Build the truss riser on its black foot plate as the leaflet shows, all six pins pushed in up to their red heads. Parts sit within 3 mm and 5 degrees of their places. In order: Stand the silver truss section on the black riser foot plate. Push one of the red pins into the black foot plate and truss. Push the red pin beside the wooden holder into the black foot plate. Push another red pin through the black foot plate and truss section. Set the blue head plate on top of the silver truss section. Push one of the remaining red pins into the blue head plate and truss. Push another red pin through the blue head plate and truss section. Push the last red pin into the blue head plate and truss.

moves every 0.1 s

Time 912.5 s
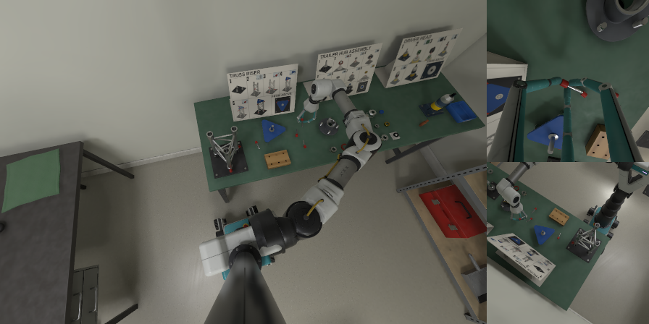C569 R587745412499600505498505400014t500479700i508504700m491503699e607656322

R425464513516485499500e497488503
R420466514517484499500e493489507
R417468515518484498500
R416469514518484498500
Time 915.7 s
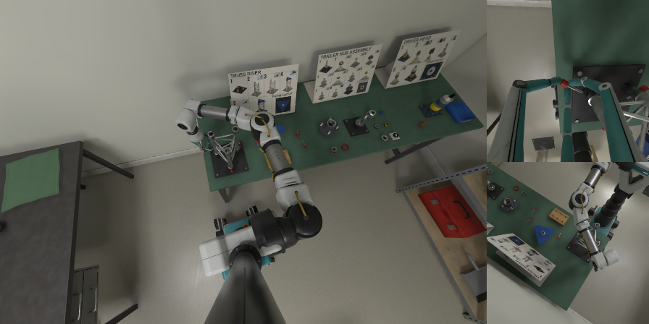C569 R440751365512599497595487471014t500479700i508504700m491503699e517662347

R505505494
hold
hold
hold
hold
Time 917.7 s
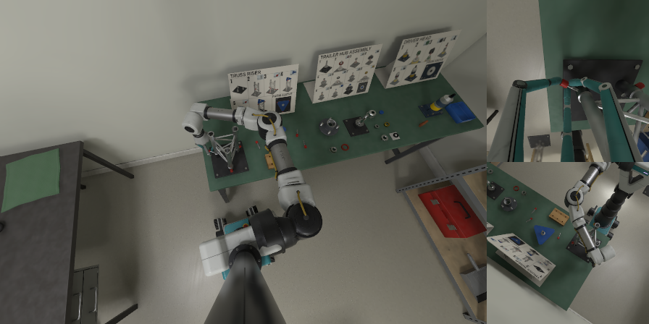C569 R447753363513599496595486473014t500479700i508504700m491503699e523663349

R505499497499500495500
R505499497499500494500
R505499497498500494500
R504499497
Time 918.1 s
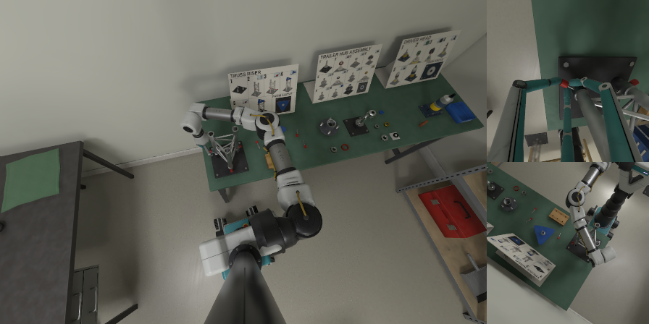C569 R450753362519598494594480474013t500479700i508504700m491503699e521663348

hold
R501499498500500499500
hold
hold
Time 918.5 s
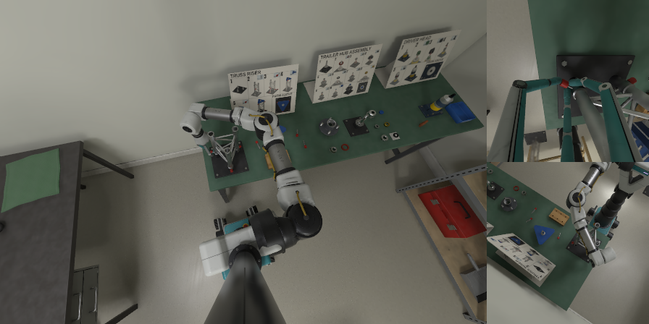C569 R450753362521598494594478474013t500479700i508504700m491504699e521663348

R499498499500500498500t500501500i500501500m501501500
R500497499499500496500i499500500
R500495499498501492500t500499500i500499500m500499500
R500494499498501490500i500500499m499500500
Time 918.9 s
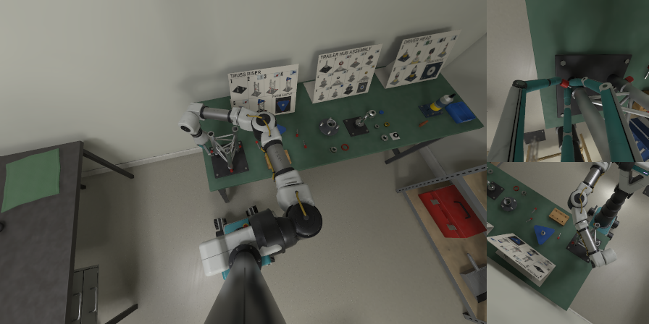C569 R451752362526596492593473474016t500477700i509504700m490504700e518663347

R500493498498502488500t500498500i501500500m499500500
R501493497498501489500t500498500i502501500m498502500
R504495497498501491500t500496500i504503500m496504500
R507496496t500491499i515511499m486511499
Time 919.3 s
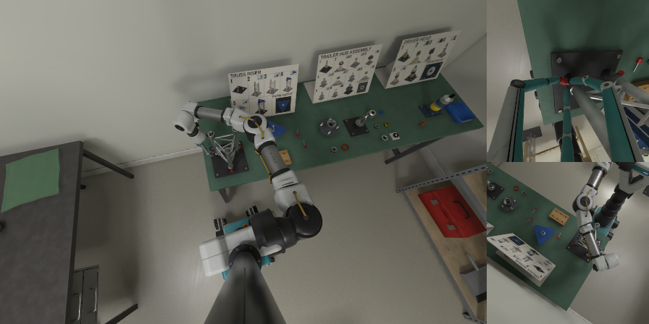C569 R452750361536593489589462473024t500474700i513505700m486505700e511662345

R510498496t500489500i519514499m481514499
R512498495t500493500i518514499m483514499
R510499496t500499500i506505500m494505500
R507499497t500502500i498499501m502498501
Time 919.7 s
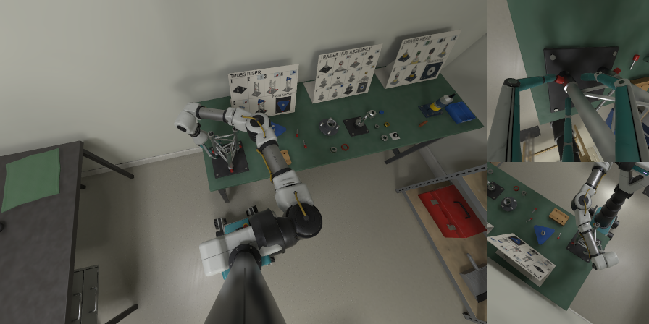C569 R456750360537592489588461473059t500465700i531519699m469519699e513662346

Rt500502500i495497501m505496501
Rt500502500i496497500
R497499499
R491499501t500503500i499499500
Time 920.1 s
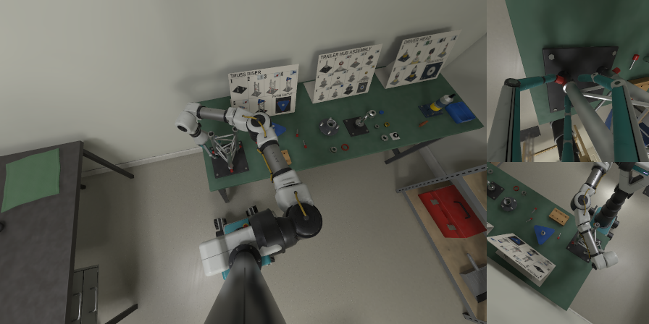C569 R456750360537592489588461473051t500466700i527515699m473515700e513662346

R481499504
R473499506
R471499507t500501500
R474499506t500502500
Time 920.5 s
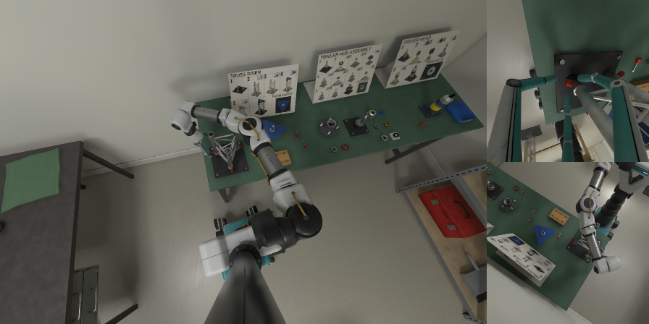C569 R448750362537592488588461473049t500468700i526515700m473515700e505663343

R483499503
hold
hold
hold
hold
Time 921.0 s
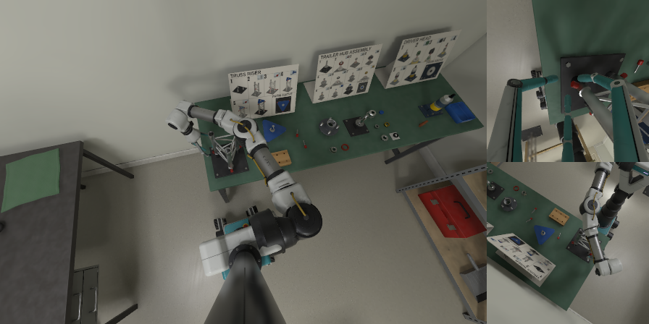C569 R445750363537592489588461473048t500470700i526515700m473515700e500663341

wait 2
R496495502501500501500
R491490506503500503500
R487478513508500508500
R487467521513499513500
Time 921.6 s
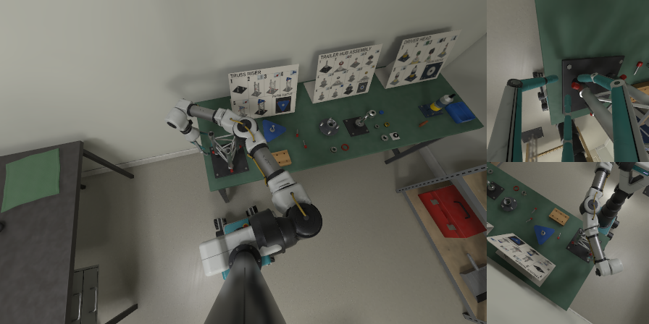C569 R443748365535593491589464472048t500470700i526515700m473515700e501661341

R492456529518498519500
R498449534521498524500
R502446537524498527500
R506446537524498528500
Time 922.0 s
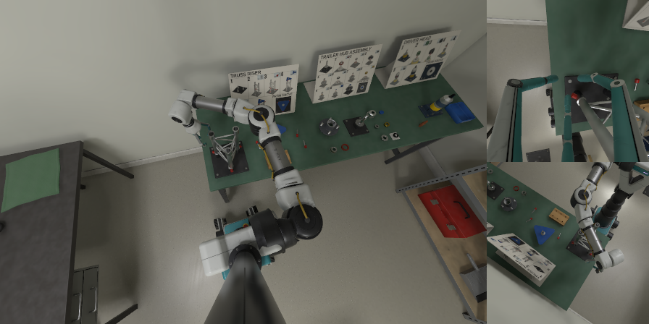C569 R440734377512598513595492469048t500470700i526515700m474515700e518650348

R511450537524497526500
R519455536523498524500
R531464536521498520500
R542471535519499517500e576489496
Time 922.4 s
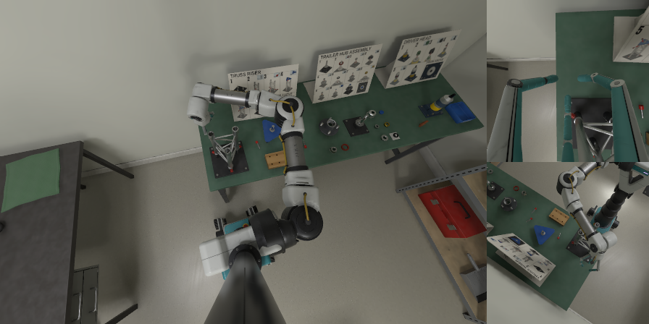C569 R443719391486591538593525474048t500470700i526515700m474515700e541642350

R556480532517500512500e578494492
R567487528515501508500
R577494521512502503500
R584497516509503499500
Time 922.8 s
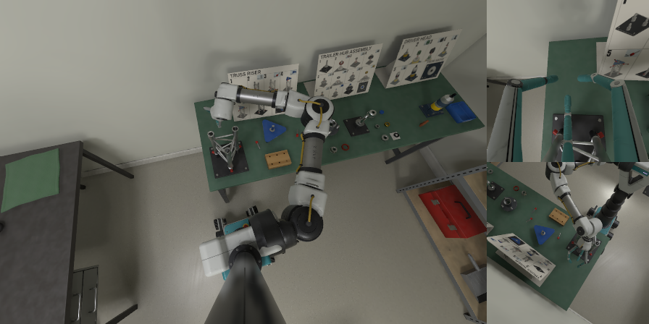C569 R462713402476581554589540479048t500470700i526515700m474515700e566640346

R587498509507503496500e571500474
R588500502505504494500e568500469
R587502494504504493500e564501467
R586506486503504492500e563504462
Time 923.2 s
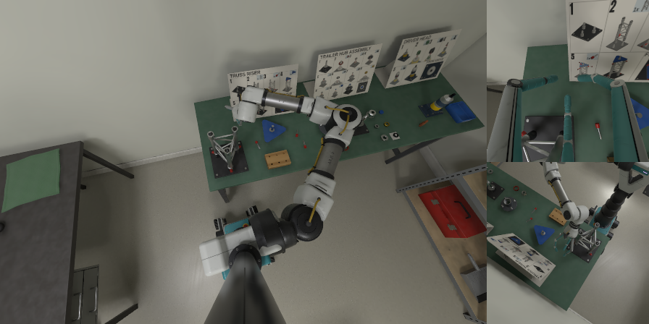C569 R490714405482578560590537479048t500470700i526515700m474515700e587641338

R583511478504504493500
R581515472504503494500
R577521467505503497500
R573526463506502499500
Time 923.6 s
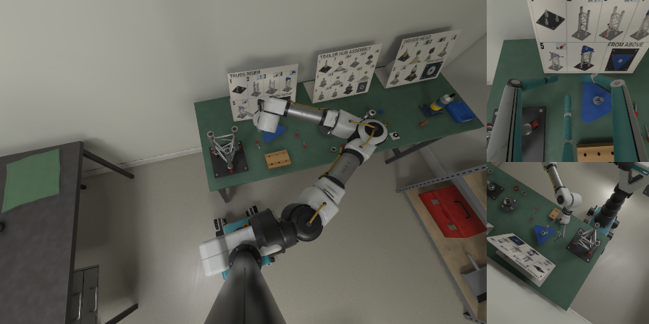C569 R517718398489576564592532477048t500470700i526515700m474515700e607645323

R565530464506502500500
R557530468506501501500
R546531476506501501500
R536530485
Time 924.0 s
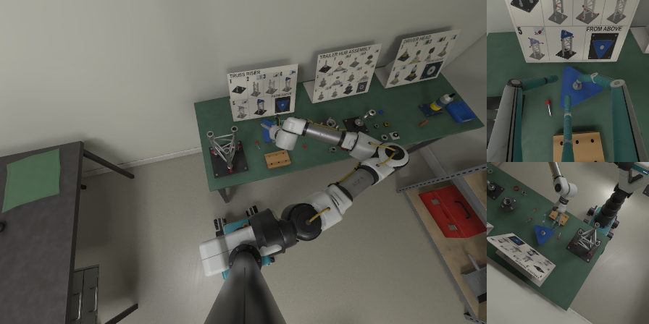C569 R536728388489572569591535478048t500470700i526515700m474515700e622651304

R524527495504500500500
R515523502
R507517506
R502510506
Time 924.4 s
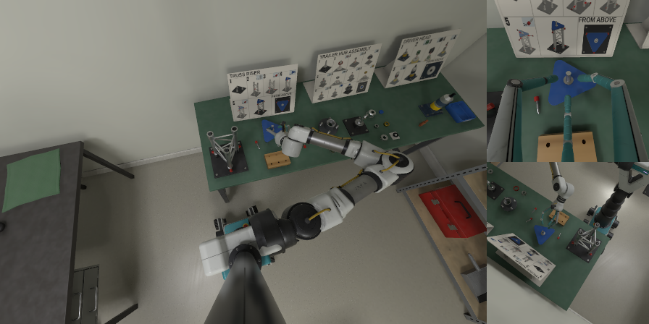C569 R542736388489569571591536479048t500470700i526515700m474515700e625653299

R500505504
hold
hold
R499499499
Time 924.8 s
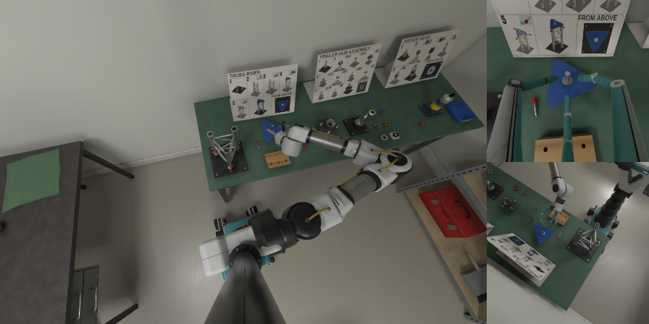C569 R543737389489569571591536479048t500470700i526515700m474515700e624653300

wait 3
R498501501t500506500i496497500m505497500
R498504504
R497509509t500506500i495498500m505497500
R497512512500500501500t500502499i498499499m502499499
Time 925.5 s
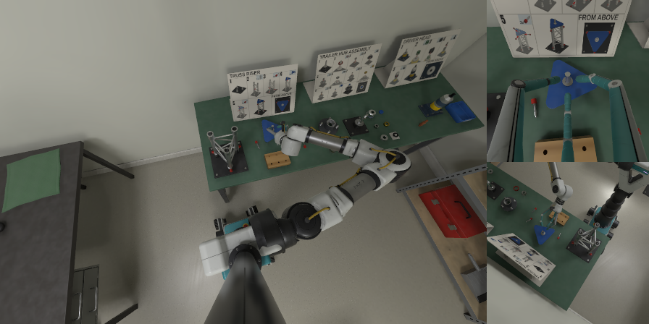C569 R542739391489569571591536479037t500476700i522512700m478512700e623654301

R497514514t500507498i492496498m508495498
R497514514t500501500i498499500m502499500
R497512513500499500500t500503499i496498499m504498499e493499512
R497510511t500497501i502501501m497502501
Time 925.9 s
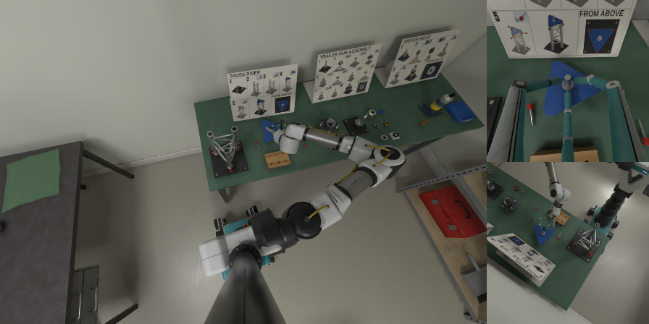C569 R541744395488569571591536479028t500479699i518510699m483510699e621654305

R497507508
R498505505
hold
hold
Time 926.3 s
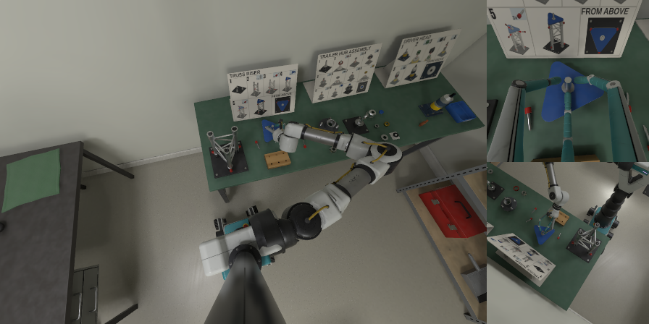C569 R541746398488569571591536480031t500478699i519511699m481511699e619654308

hold
hold
Rt500506500i496497501
hold
Rt500506500i495497501
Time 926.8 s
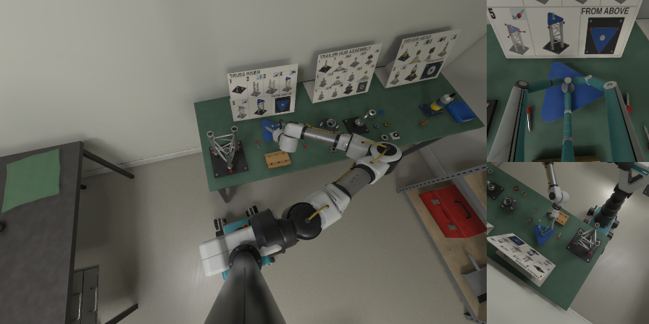C569 R541746398488569571591536480025t500483699i515509700m481511699e619654308

Rt500504500i494497500
Rt500503500i493496499
Rt500503500i492496499
Rt500505500i492495498
Rt500506499i491494497
Rt500507498i490493496
Rt500508497i490492496
Rt500508497i491491496
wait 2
R500494499
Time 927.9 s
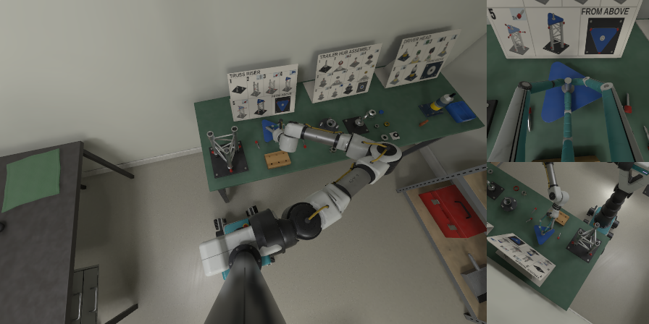C569 R541746398488569571591536480020t500487700i512508701m481511699e619654308

R499488498
R499475498500499500500
R498462498500498500500
R496450497500496500500
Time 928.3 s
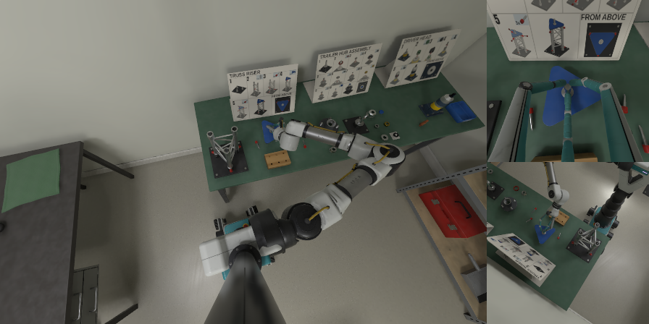C569 R541740397487569571591536481012t500492698i506502698m479512700e621653305

R495445496499495499500t500494502i501502501
R493439495499494499500t500494502i502503501
R493446494499494499500i502503501
R495463495t500499500
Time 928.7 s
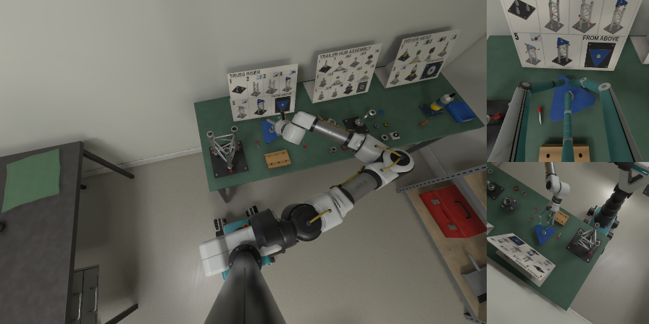C569 R539723396484570569592535485016t500487700i507504699m480512700e624651300

hold
hold
hold
hold
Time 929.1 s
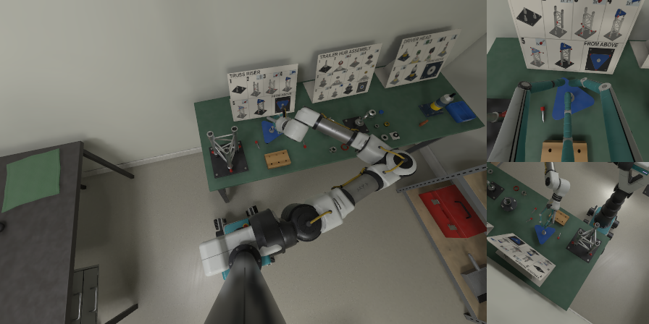C569 R539718396483570569593535487017t500487700i507504699m480512700e625650299

R500502497t500495500i509505500m504498500
R501507494500501500500t500489500i514508500m499500500
R502516490500502500500t500488500i514508500m496502500
R503523486501504500500
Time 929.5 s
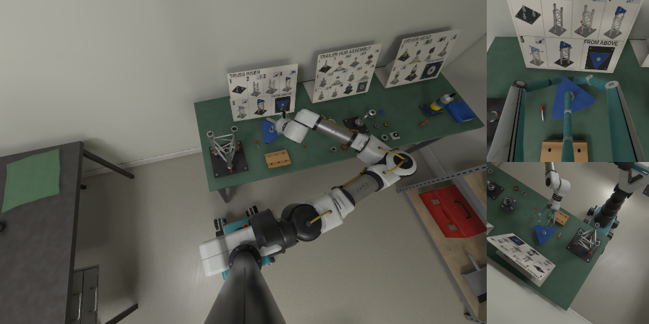C569 R539720395483570569593535486033t500476700i519511699m480511700e625651299

R505530484501504500500
R506533482501505500500
R505532483501504501500
R505528484501504501500
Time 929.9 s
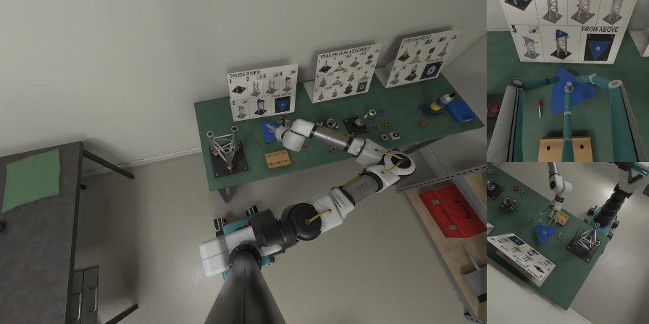C569 R541730390487570570592536482040t500473700i523513699m477513700e625652298

R503521488
R502514491501502500500
hold
hold
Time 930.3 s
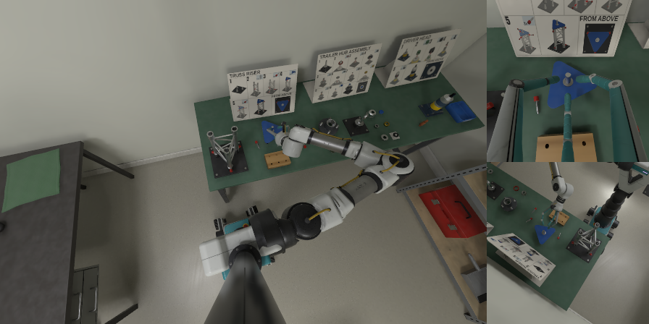C569 R542736387488569571591536481040t500473700i523513699m477513700e625653298

hold
hold
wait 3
R499501501t500501500i499500500m502499500
R498505504t500506498i493496498m508496498
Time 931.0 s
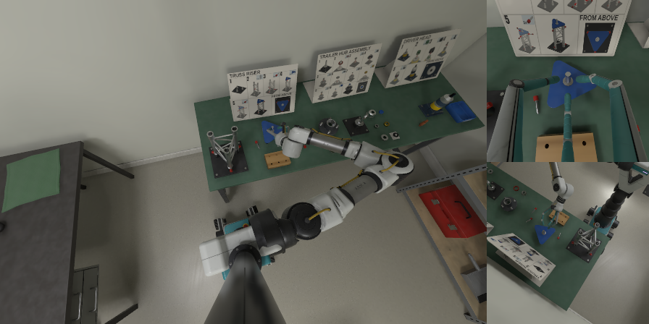C569 R542737388488569572591536480039t500474699i522513699m478513700e625653298

R497510509t500502500i498499500m502499500
R497513512t500503499i496498499m504498499
R497514514t500509498i490494497m511494497
R497513514t500501500i499499500m502499500
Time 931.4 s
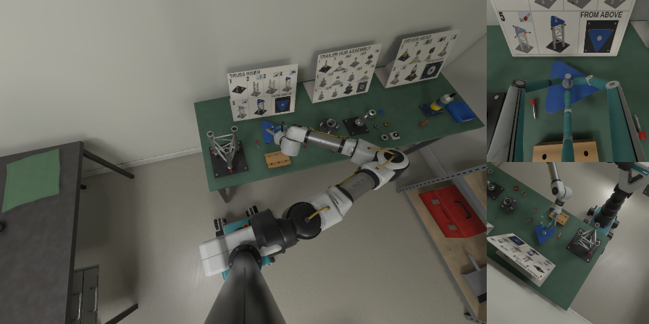C569 R542741392488569572591536480019t500483697i513508697m488507697e623654302

R497512512t500505499i493496498m507496498
R497510511t500495502i507504503m492504502
R498508508
R498505505500500500500
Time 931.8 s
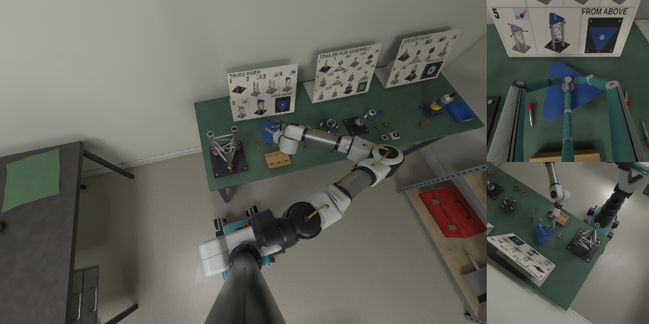C569 R541745395488569571591536480030t500478699i519511700m482510699e621655306

hold
R499500500
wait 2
Rt500506501i495497501
hold
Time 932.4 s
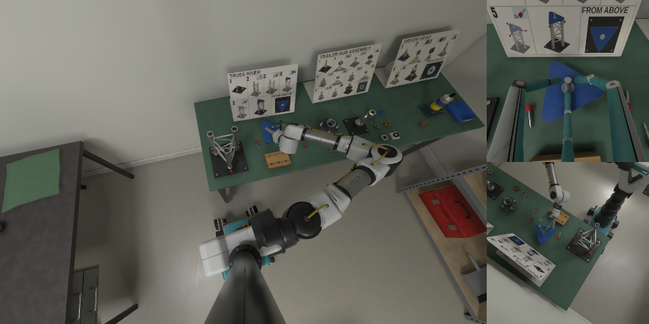C569 R541746396488569571591536480030t500479700i519511700m481511699e620655307

Rt500507500i494497500
Rt500504499i493496499
Rt500503499i493496499
Rt500504499i493495499
Rt500506498i492495498
Rt500508498i491493497
